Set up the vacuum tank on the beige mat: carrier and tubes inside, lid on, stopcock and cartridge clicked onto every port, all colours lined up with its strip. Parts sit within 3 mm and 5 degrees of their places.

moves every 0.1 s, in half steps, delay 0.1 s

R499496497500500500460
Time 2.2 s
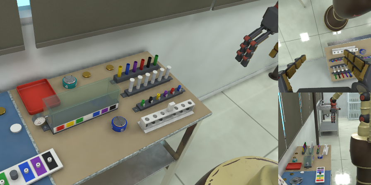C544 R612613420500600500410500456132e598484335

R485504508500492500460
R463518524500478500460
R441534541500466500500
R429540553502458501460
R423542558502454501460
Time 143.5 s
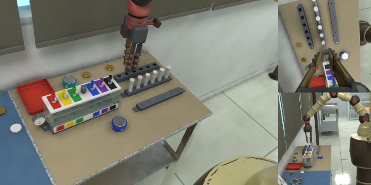C544 R513653444499600499549500413028e553516372

R531562520
R519560514
R508550507
R504526499
Re495508517
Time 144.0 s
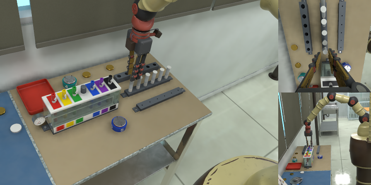C544 R518668448500600500558499418028e553525380

R503494499
hold
R503502499
R503518499
R504536499
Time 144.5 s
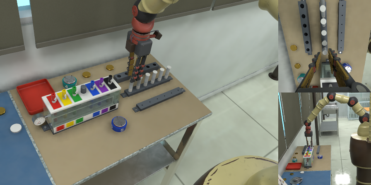C544 R518668448500600500558500418028e553525380

R504544499
R504538499499500502481
R505522497
R504506499
R503498499
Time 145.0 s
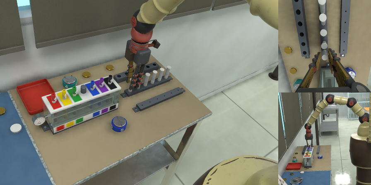C544 R519678448500600500558500418025e552531384

hold
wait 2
R503496499500500500494
hold
hold
R503476499
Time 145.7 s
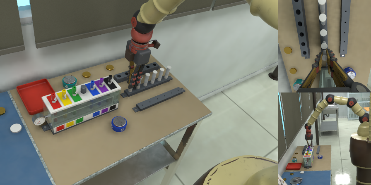C544 R519678448500600500558500418014e552531384

R503452499
R503432499
R503424499
R500410500
R499400497
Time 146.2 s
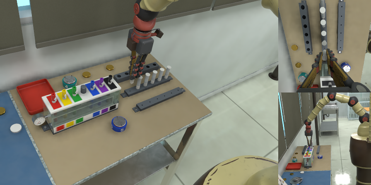C544 R519664448500600500558501418013e554524380

R489398488
R474404475
R454424461
R436446449
R424468441
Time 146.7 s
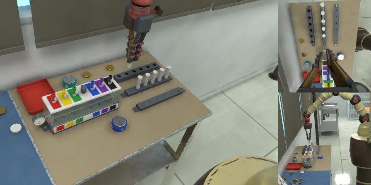C544 R511641442500600500558501418013e555510369

R419480437
R419488435
R421488436
R422488434
R422488434
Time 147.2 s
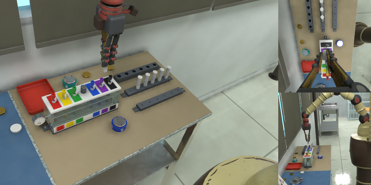C544 R489637425500600500557500418013e546508360

R419488435
R419490435
R419490435
R421490436
R427492440
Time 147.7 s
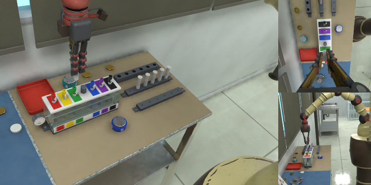C544 R467635408500600500558500418013e536509352

R435498446
R454508461
R476516476
R492512491
hold
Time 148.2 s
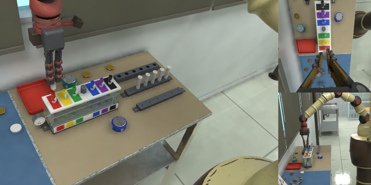C544 R453637398500600500558500418013e528512347

R504496499500500500500
hold
R503498499
R502506501
R502516501
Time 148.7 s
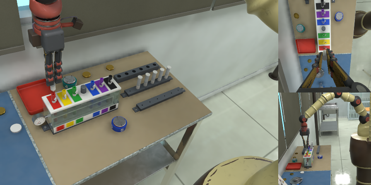C544 R453638398500600500558500418013e528513347

R502518501
R503516499
R504520499
R505530497
R505530497
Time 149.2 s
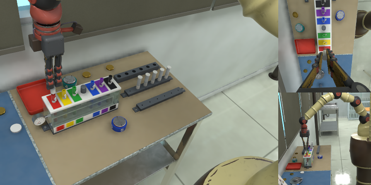C544 R453642398500600500558500418013e526515348

R505522497
R505502497
R505488497
R505486497
hold
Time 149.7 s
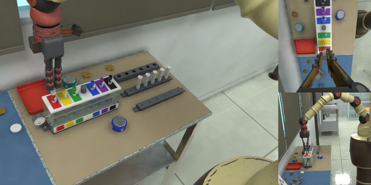C544 R453643398500600500558500418013e526516349

R505488497
hold
hold
R502496501
hold
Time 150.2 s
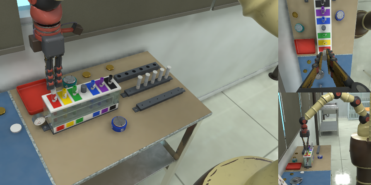C544 R453642398500600500558500418013e527515348

hold
R503494499500500500510
R505498497
R505504497500500500515
hold
hold
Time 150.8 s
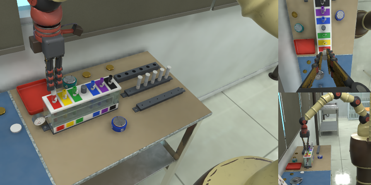C544 R454643398500600500557499418017e526515348

hold
hold
hold
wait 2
R503462499
R504430501
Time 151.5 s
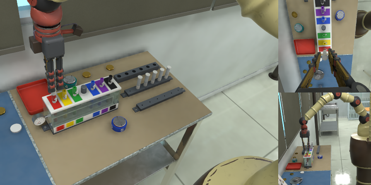C544 R454642398501600500557499418028e526515348

R514428509
R532458518
R553488537
R571508553
R584522561
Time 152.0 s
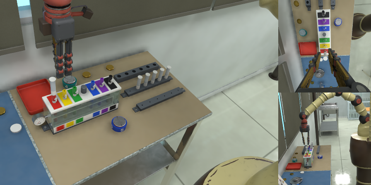C544 R461632404500600500557500418028e533509348

R586526562
R586528560
R588530561
R587532563
R587532563
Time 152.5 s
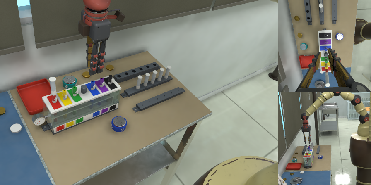C544 R484640421500600499557499418028e541509357

R586530562
R586530562
R587530563
R587530563
R586532562
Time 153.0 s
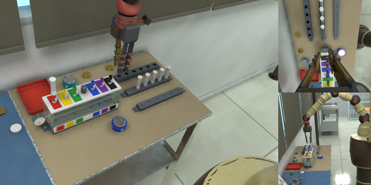C544 R506649438500600499558499418028e550513368

R584536561
R577544557
R567554548
R543554530
R521546513
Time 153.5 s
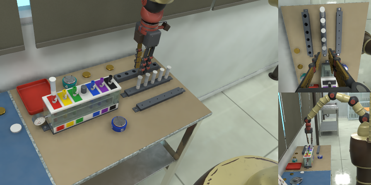C544 R526662453500600499558499418028e558522380

R508526502
hold
hold
R501496498502500501500
R501498498
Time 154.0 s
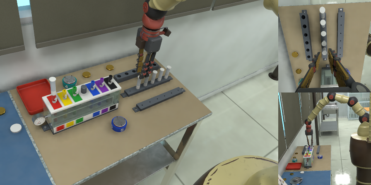C544 R527667454500600500558500418028e558526383

hold
hold
hold
R503518499
R503538499
R501548498
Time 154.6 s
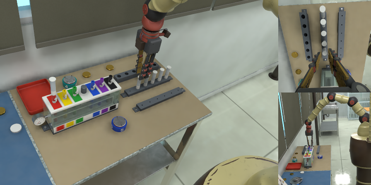C544 R527670454500600500558500418028e558527384

R499540502500500500481
R503526499
R503508497
hold
hold
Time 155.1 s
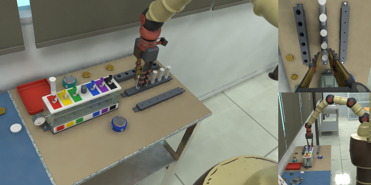C544 R527678454501600500558499418028e556533387

hold
hold
R502498501
hold
R503498499502500501494
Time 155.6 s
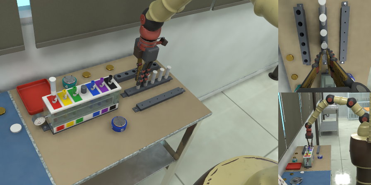C544 R527678454501600500558499418014e556533387

hold
hold
hold
hold
R503476499
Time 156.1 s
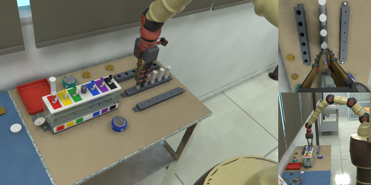C544 R527678454500600500558500418013e556532387

R503452499
R501430498
R501422496
R495408494
R488400490
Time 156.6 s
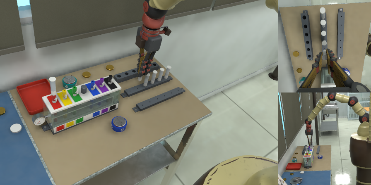C544 R527663454500600501558501418013e558524382

R470402476
R453416462
R436436449498500499500
R426454442
R421466438
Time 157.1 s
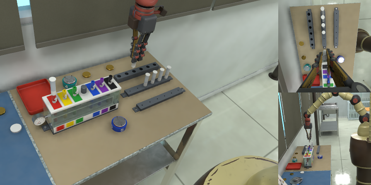C544 R515642445501600501558500418013e557512370

R419472435
R420474433
R421472436
R421470436
R421472436
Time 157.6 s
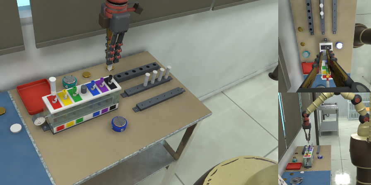C544 R493635428501600501558500418013e548507360

R419472437
R419474435
R419476435
R423484437
R435502446
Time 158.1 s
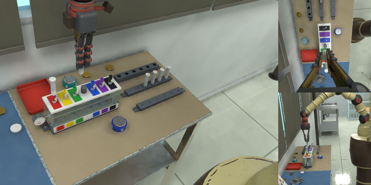C544 R470629411501600501558500418013e540506351

R450522459
R470534476
R489538488
R501522496
R504506499
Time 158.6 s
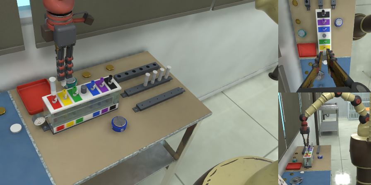C544 R460637403501600500558500418013e532511349

R504496499
hold
R503498499
R503508499
R505518497
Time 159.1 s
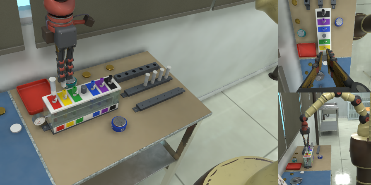C544 R460637403500600500558500418013e532511349

R507520498
R504516499
R505522497
R505532497
R505530497
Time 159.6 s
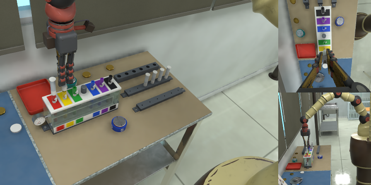C544 R461642403500600500558500418013e530513350

hold
R504504499
R505490497
R505488497501500498504
R505488497
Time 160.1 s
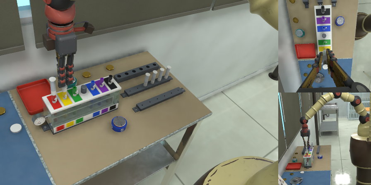C544 R461643403500600500558500418013e530514350

hold
hold
hold
hold
hold
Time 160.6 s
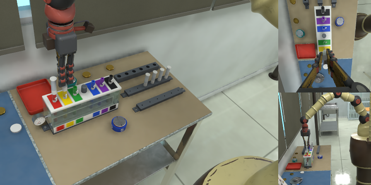C544 R461642403501600501558500418013e530513350

hold
R503498499500500500510
R503502499500500500515
hold
hold
hold
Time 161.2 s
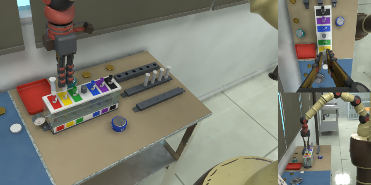C544 R461643403501600501558500418013e530514350

hold
hold
hold
hold
R504462499
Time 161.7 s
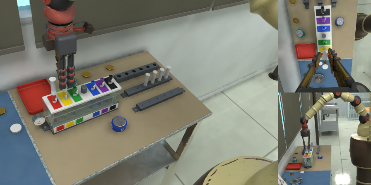C544 R461643403501600500558500418028e530514350

R506430500
R514430509499500502500
R530460518
R550492536
R566512550
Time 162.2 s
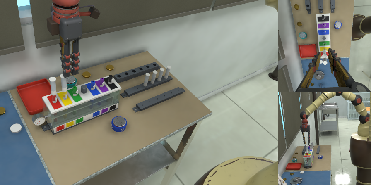C544 R465631406500600500558500418028e535508349

R580526558
R584530561
R584534559
R584534559
R584536559
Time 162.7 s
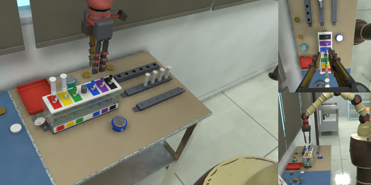C544 R486640422500600499558499418028e543509357

R584536561
R584536561
R584536561
R584536559
R584536559
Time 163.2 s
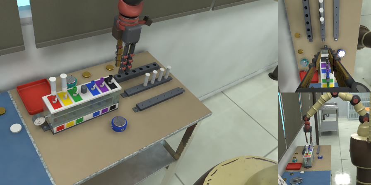C544 R508650438500600499558499418028e550514368

R584536559
R584536561
R580538558
R573538554
R557536540
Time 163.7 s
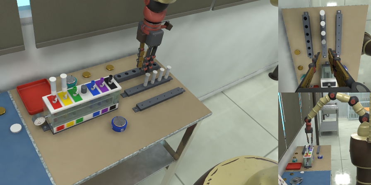C544 R529661455500600499558499418028e559522380

R537532524
R516518509
hold
R499494497502500501500
hold
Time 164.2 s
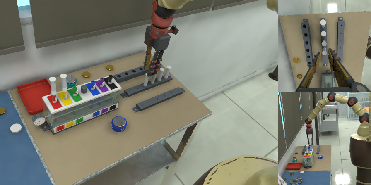C544 R536667460500600500558500418028e562527386

hold
hold
hold
Re495506515
R500498500
hold
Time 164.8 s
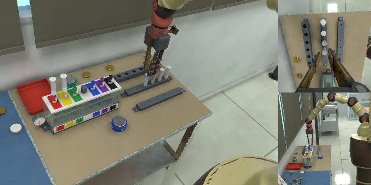C544 R535667460500600500558500418028e562527386

hold
hold
R503518497
R503538497
R501550496
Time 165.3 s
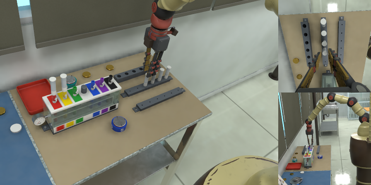C544 R535670459500600500558500418028e562528387

R500540500500500500481
R501524498
R503508499
hold
hold
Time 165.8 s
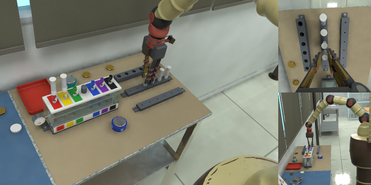C544 R535678460500600500558500418020e561534390

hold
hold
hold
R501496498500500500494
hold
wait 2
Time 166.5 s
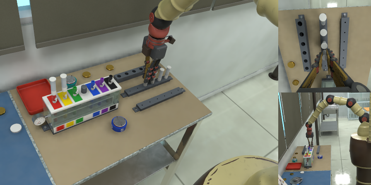C544 R535678459500600500558499418014e561534390

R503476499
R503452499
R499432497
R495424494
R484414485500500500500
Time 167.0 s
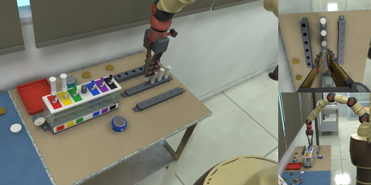C544 R535668459500600500558500418014e562528387

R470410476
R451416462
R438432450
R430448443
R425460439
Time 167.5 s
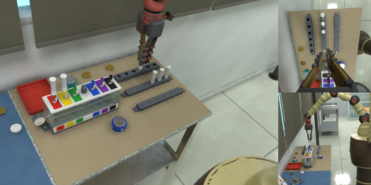C544 R523648450500600501558500418014e559515376

R423464438
R423464438
R423462438
R425462439
R425462439
